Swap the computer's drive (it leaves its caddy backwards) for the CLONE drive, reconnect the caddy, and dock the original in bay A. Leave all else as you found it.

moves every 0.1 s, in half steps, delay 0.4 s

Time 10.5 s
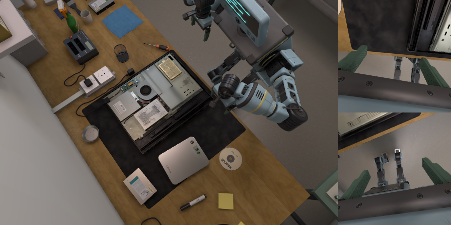C571 R535745449500600500450500587110e505718514 L559764354500600501450499586110e627729323

hold
R500496500e492508491 L500496500e494506498
R502484501e481518475 L500484500e488514492
R502470501e478518463 L500468500e484510493
R500458500e487500468 L500456500e482500496
R502448501e499476483 L502448501499500502500e482494498
R502450501499500502500e506462496 L501452503e485486499
R500460500e506460502 L500460500e489480503
R500462500e505460504 L500462500e491478503
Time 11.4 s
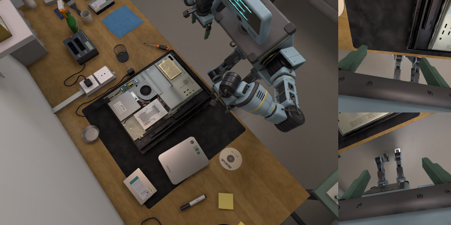C571 R536740449500600500450500586110e502720509 L559758353499600501450499586110e625730321

R500458500e507458504 L500458500e491476503
R500460500e507460504 L500458500e492474504
R500464500e505462504 L500462500e496472505
R500460500e507460504 L500462500e498464506
R500464500e507462504 L500466500e503464505
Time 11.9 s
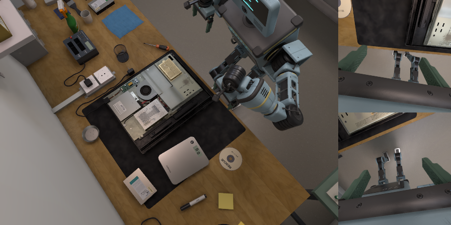C571 R536727450499600500450500587110e503711508 L559745354498600500450499586110e621726322

R500470500e504468506 L500472500e503468505
R498478499e504470508 L498480499501500498500e505470504
R497494497501500498500e500486506 L498494499
L498504499
hold
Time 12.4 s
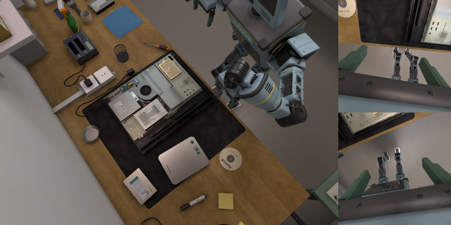C571 R536716450499600500450500586110e505700509 L559735354499600500450499587110e620718323

hold
hold
hold
hold
R503502497499500496500
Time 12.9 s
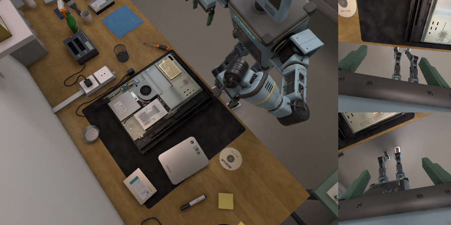C571 R535715449500600500450500586110e505697510 L559734353500600501450499586110e621714323

R508504494499502491500
R515506492499504489500
R521506488499504485500
R526508483499506479500
R532508481498508474500e497508497
R537508478499508470500
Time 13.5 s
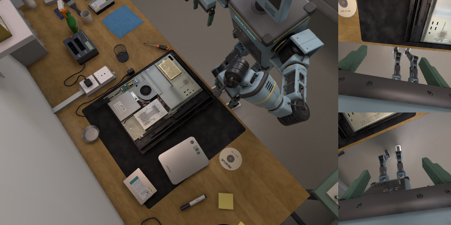C571 R536715449503600500450502587110e505697509 L559734354499600501450499587110e621714323

R541504478499510466500
R545502473500514460500e492522491
R546496469502516456500e492524493
R549492467503518453500e493524489
R549484466507520447500e491532489
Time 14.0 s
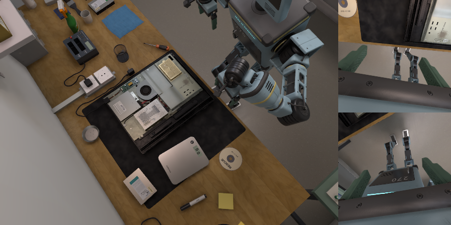C571 R544718444524597498457512590110e504700508 L559734354499600500450499587110e621714323

R547476461510524444500e492532487
R542468455513526441500e492536487
R535460450517528436500e493534489
R524454445522532432500e492540491
R510448436526534428500e494544487
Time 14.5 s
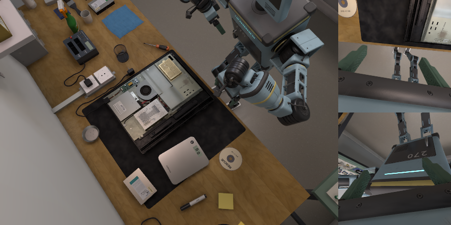C571 R557716436562578493480523595110e502707504 L559734354499600500450499587110e621714323

R494450429531534426500e494548485
R477448423535534425500e496546486
R458458415541534421500e497550491
R438468408546534418500e499552491
R419486402551534416500e500554487
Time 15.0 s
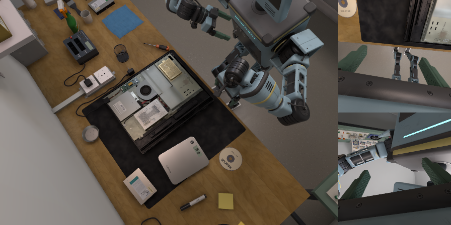C571 R565705421593531480519505598110e500718501 L559734354499600501450499587110e621714323

R403510399556534413500e501556490
R390534399558532412500e504556493
R384560403558530412500e507556492
R386588410558530418500e508554496
R399606423557532428500e508546496
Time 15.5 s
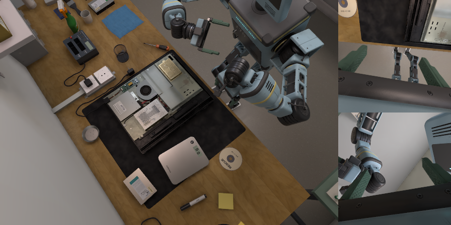C571 R551694397583475451530446578110e499731497 L559734354499600500450499587110e621714323

R419606438552532443500
R443600454548530461500
R462586469544530481500
R475568481540528500500
R480556491538528512500e497484497
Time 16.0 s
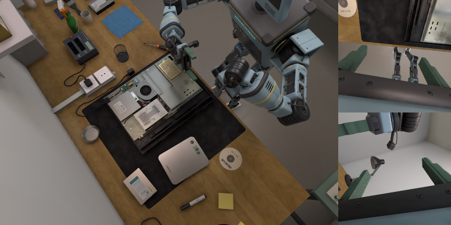C571 R521713371535465413484407532110e501744495 L559734353499600500450499587110e621714323

R481546500536526518500e497484497
R480542508536526520500e497480497
R478538516537526523500e497478497
R477538524537524523500e497476497
R475538530536524518500e498478499
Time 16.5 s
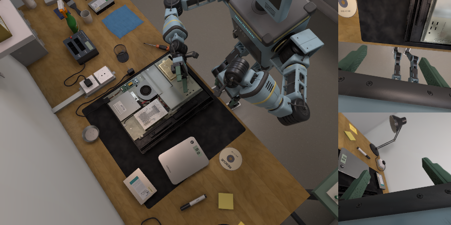C571 R510735363505499400474403500110e501745494 L559734354499600500450499587110e621714323

R470538539536526512500e498478499
R470548547540526499500e498478499
R471558551542526482500
R481554546536522468500
R491550539528518461500e498482506
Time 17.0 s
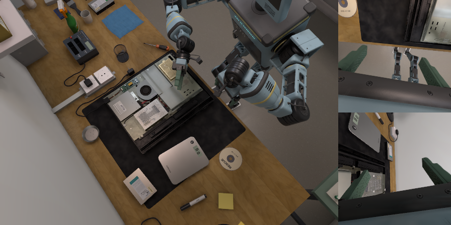C571 R504746368479531407489405471110e500740494 L559734354499600500450499587110e621714323

R498538533522516459500e499482504
R503530530519516460500e499484504
R507526530517514461500e499488504
R512520527516514463500e499488504
R513516525514512463500e499490502
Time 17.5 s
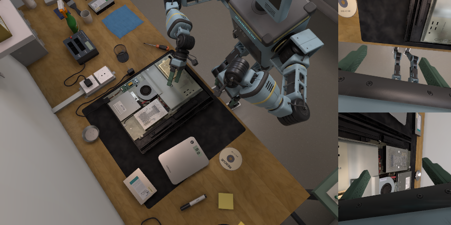C571 R499760381472565429464424446110e500735494 L559734354499600500450499587110e621714323

R515510524513510466500e499490504
R516504522512510468500e499490504
R517504520512510470500e499492502
R517500518511508474500e500492500
R516498516508508475500e499492502
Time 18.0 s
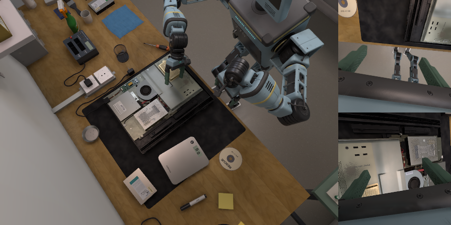C571 R501767388491582444433453443110e500731495 L559734354499600500450499587110e621714323

R515496513507506477500e499494502
R513494513507506479500e500494500
R513492511506504481500e500494500
R512494508505504485500e500496500
R508496507504504489500e500498500
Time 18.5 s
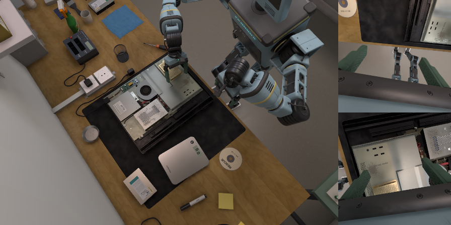C571 R505767394509587452419479446110e499729496 L559734354499600500450499587110e621714323

R507494504503502490500e501496498
R505498504502502492500e500498500
R503498503502502494500e500498500
hold
hold
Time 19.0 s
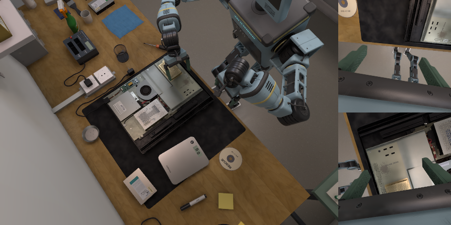C571 R509765396522587456414495449110e499728497 L559734354499600500450499587110e621714323

hold
L496512513499500504494e503496499
L492526531495502509500e504492499
Re500502500 L491536547491502514500e508482502
L486542561490504518500e501486503
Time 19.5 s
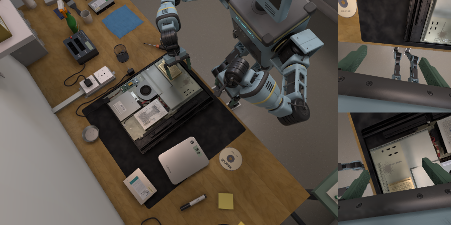C571 R509765397525587457413500450110e499727497 L559734354499600500450499587110e621714323

L483550570489504520500e486498504
L483554577489504522500
L483554577489504522500
L483554577491504522500
L484552575491504522500
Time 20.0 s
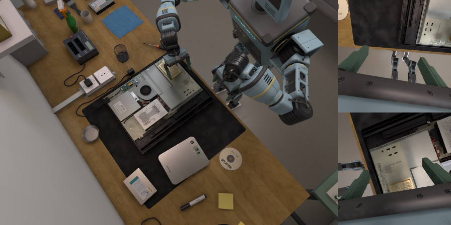C571 R509765397525587457413500450110e499728497 L557741363490599495451500587104e622711324

L485548573489504522500
L487544565489504520500
L490538556493504516500e448504529
L491530546494504513500
L493524535494502511500
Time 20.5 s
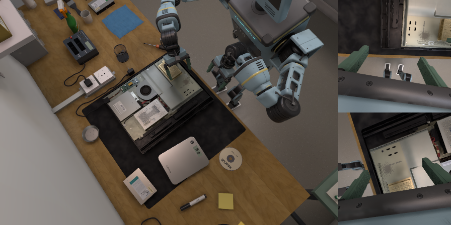C571 R509765397525587457413500450110e499728497 L552756384469594485455499589104e610714328

L496514520
hold
hold
hold
L500500500
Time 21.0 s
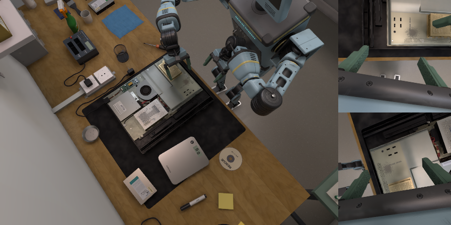C571 R509765397525587457413500450110e499727497 L549766398456587479457500590104e595715336

B505497502
B514493506
B524488510
B534483513
B542479516
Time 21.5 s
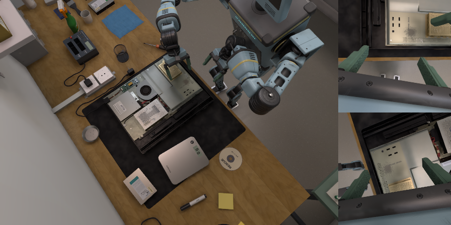C571 R509765397525587457413500450110e499728497 L549766399455587479457500590104e595716337

B548476519
B553474521
B557473522
B559472523
B559471523
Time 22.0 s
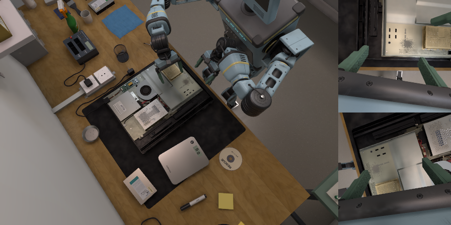C571 R496765391526587458416500446110e482727490 L536766395456587477453500589104e584716334

B557472523
B553474521
B548476519
B542479517
B534483514
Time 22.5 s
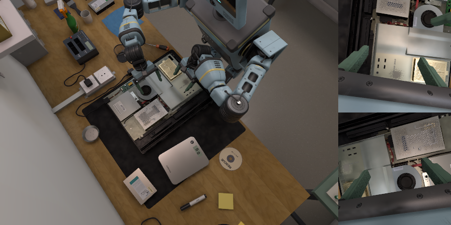C571 R468765377530587460420500439110e446727475 L507766384458587473446500584104e560716328

B525488510
B516492506
hold
hold
hold
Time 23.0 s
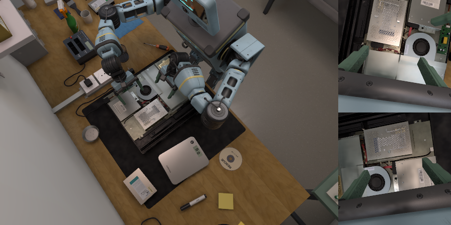C571 R446765364533587463425500434110e417727460 L484767374460587470440500580104e542716321

hold
hold
R498502499
hold
hold
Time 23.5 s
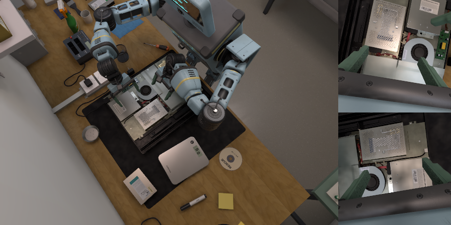C571 R443765362533587463426500433110e413728457 L482766372460587470439500580104e539716320

hold
hold
R501516498500500500460 L501516498500500500460
R503530497500500500460 L503532497500500500460
R506542496500500500460 L506544496500500500460
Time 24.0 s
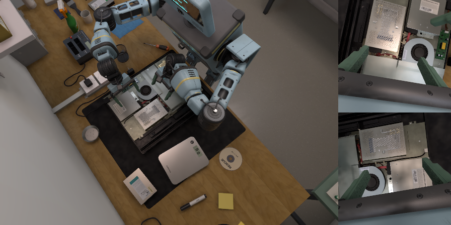C571 R443765362533587463426500433110e413728457 L481766372461587470439500580104e539716320

R506544496500500500460 L506548496500500500460
R506546496500500500460 L505548497500500500460
R504542495500500500460 L503546497500500500460
R503540497500500500460 L503542497500500500461
R503536497500500500460e501512498 L504536495e505518497
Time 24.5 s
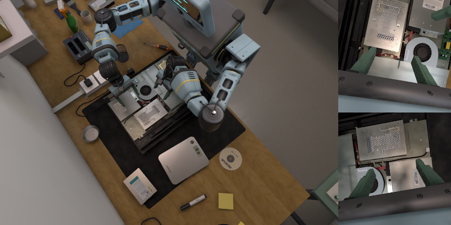C571 R444770361533587463426500433078e413731457 L482772371461587470439500580068e539720319

R503530497500500500462 L503530497e503512497
R503522499 L503526499
R502514501 L503514499
R500504500
L500500500
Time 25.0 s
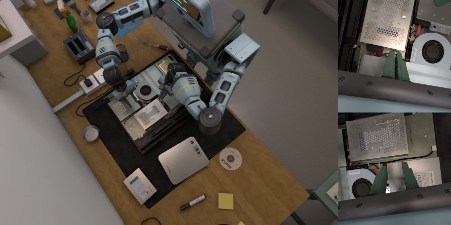C571 R445782360533587463426500433024e413736456 L483784370461587470439500580000e539727319

hold
R500504500 L500502500
R496520494 L498510499
R491534489500498500500 L497520497
R489536488 L497524497
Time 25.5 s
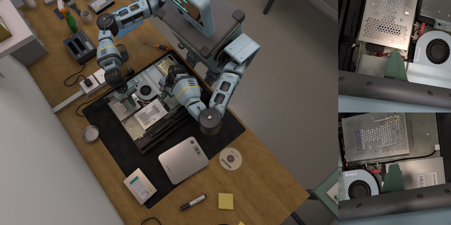C571 R445785360533587463426500433000e414738456 L483788370461587470439500580000e539729318

R492530491 L497520497499500502500
R497526497 L497516497
R498520499 L497514497
R498520499 L494508494
R498526499 L487504489
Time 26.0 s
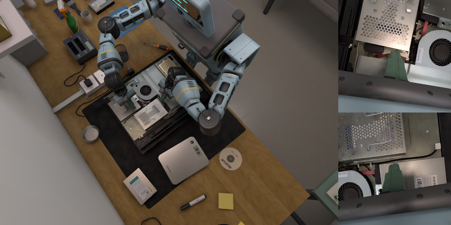C571 R443792358534587463426500433000e415741454 L483792369461587470439500579000e539732318

R500526500 L483502486
R501526503 L483502486
L480504483
R505526504 L478510482e500496500
L483508486
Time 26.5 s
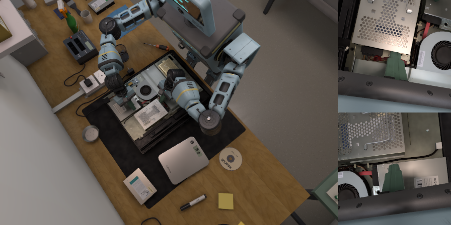C571 R443794357534586462426499432000e415743454 L481794368460587470439500580000e540734318

R506528506 L485504487
R508528507 L483500486
L480498483
R510528508 L478496482
L482498484
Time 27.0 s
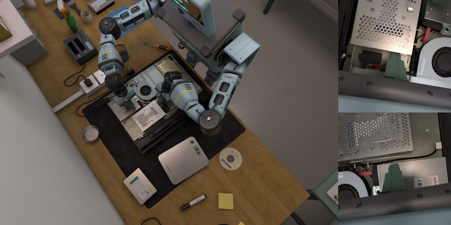C571 R443794357533586461426498433000e415743454 L478796366461587470440500580000e540734318

hold
hold
R511530506 L483498486
R512532508 L480498483
hold
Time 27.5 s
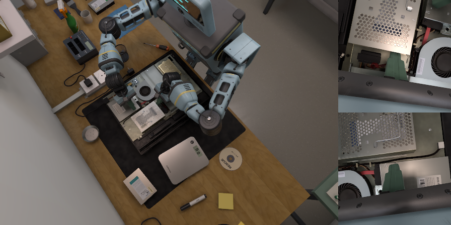C571 R443794358532586461426498433000e415743455 L477796365461587471440500580000e540734318

hold
hold
R513534506 L482498484
R514536509 L478498482
hold
hold
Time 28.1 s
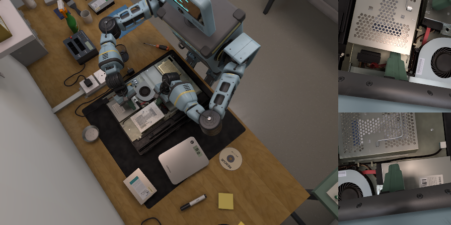C571 R443794358532586460426497433000e415743455 L476796364461588471440500580000e540734318

hold
R514538509 L482498484
L480498483
hold
hold
hold
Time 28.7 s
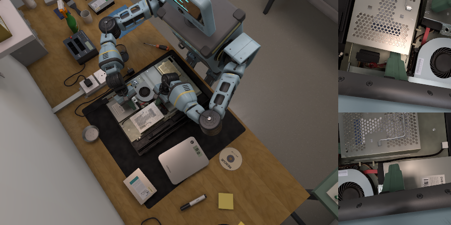C571 R443794358532586460426497433000e415743455 L475796364462588471440500580000e540734318

hold
R504528501 L508498502
R497516497 L524496516
R495508496e504494489 L529492522e497494501
R495498496503500499540 L519484513
R497470497500500500540 L522474503
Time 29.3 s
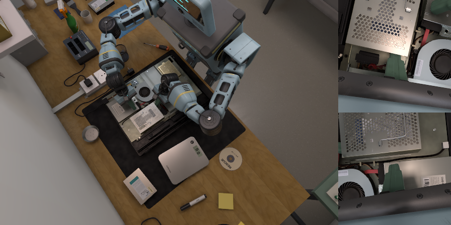C571 R443794358532586460426497433000e415743455 L474796363461587471440500580000e540734318

R501442498499498502540 L529466495
R508438494500484506540 L533462490500502500500
R518456491503468511540 L531466483500506500500
R521476488503458516535 L516476470499512502500
R523492487503454518500e523478455 L503486459501520504500
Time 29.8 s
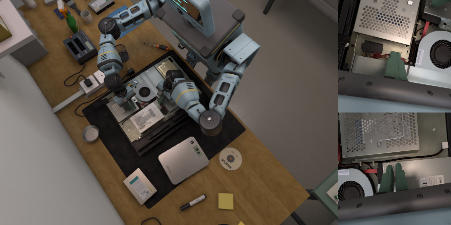C571 R443791357534586463426500432013e415741454 L480792366460586469439500579000e541732318

R523500487502454520500 L495494450500530506500e590492481
R523500487502454520500 L491496444498534508500
R523500487501452517500 L488496441498536508500
R521502486503452518500 L488500439499538508500
R521500486502452520500 L486498439499538508500
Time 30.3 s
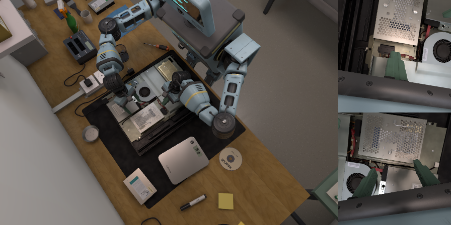C571 R447781355533591474450494414077e419734445 L486784360456586473447499585000e556727313

R521500486502452520500 L488498439498538508500
R521500486501454517500 L490498442498538508500
R520500485501454517500 L490498442499538508500
R520500485502454520500e538480466 L491498444499536508500
R518498485502454520500 L491496449498534508500
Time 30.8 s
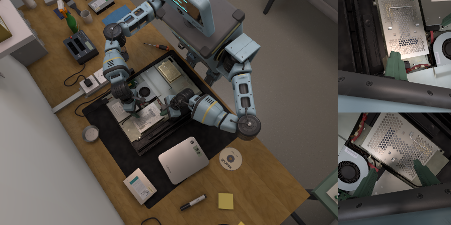C571 R453781351524596489495490401077e428730433 L483783344443581490479497598000e580727311

R517498487501460515500 L492496455498530506500
R514500488500466513500 L493498462498524506500
R512500489501472511500 L494498468498520506500
R509500492501478509500 L495500475499518504500
R506500496500486506500 L498500487
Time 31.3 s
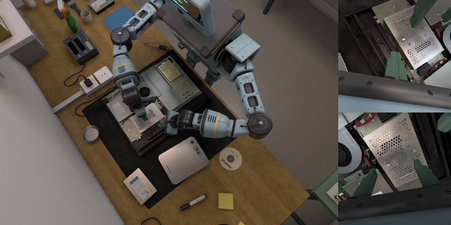C571 R459780347509600498540495408077e438726423 L480782328437577510513498599000e590727312

R501500498499496502500
hold
hold
R492518493500502500500
R483536486500504500500
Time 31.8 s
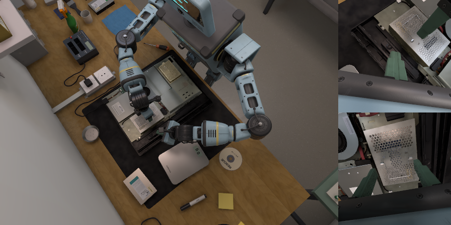C571 R462780344500600500561500421077e443725419 L478781320436574520530500595000e590729312

R480542483500504500500
R484538484500504500500
R490534491
R497528497
R500516500
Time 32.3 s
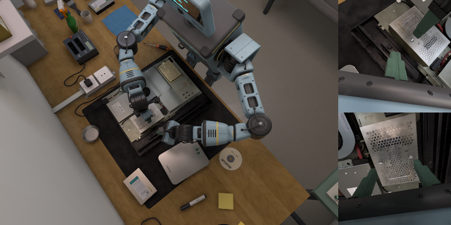C571 R460784343500600500560500420077e444728418 L478781320436574520530500595000e590729312

R500506500500500500460
R500502500500500500460
R497502501500500500460
R500502500500500500490
R500502500500500500490
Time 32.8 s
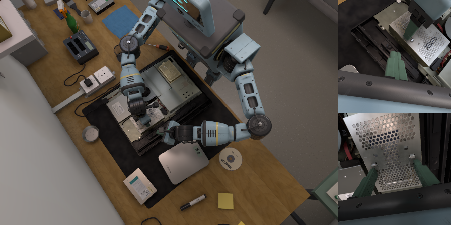C571 R458792341500600500558500419077e447733417 L478781320436574520530500595000e590729312

R502498501500500500490
R503492503 L498500499500502500500
R503476503e496480501 L493502502501506503500
R500458500e498470499 L487502506503510505500e489500501
R497446503500506500500 L483502507504514506500
R494440506500512500500 L481502506504516506500
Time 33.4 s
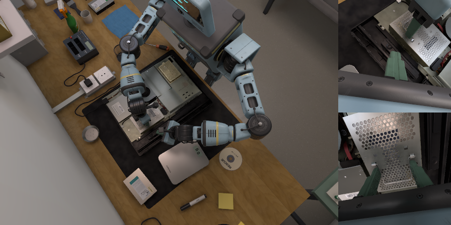C571 R458792341500600500558500419062e447733417 L478781320436574520530500595000e590729312

R483458513501524498500 L478508510504518506500
R474482521501536498500 L475504511506520508500
R467498525500542500500 L473506510506520508500
R464498526500546500500 L474506508506520508500
R465498529500550500500e466494527 L476504509506520508500
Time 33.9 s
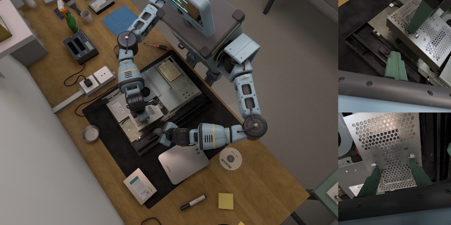C571 R457780342500600500553500415062e445726418 L474782322436571530541498591000e586731311

R465498529503550499500e472488529 L476504509506520508500
R465496529503548499500 L476504509506520508500
R465496529500548500500 L476504509504520508500
R465500529500548500500 L478508510504520508500
R465496529500548500500 L475504511506520508500
